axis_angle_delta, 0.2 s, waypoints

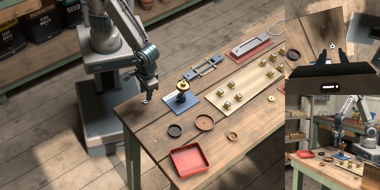R 475 93 882, 0 -1 -100, -97 -24 0, 39. Camera 1253 -134 1890, -60 16 -78, 26 97 0

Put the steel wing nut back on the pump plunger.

position: 0.0 0.0 -1.8; rotation: -0.24 -0.87 -0.43 0.3
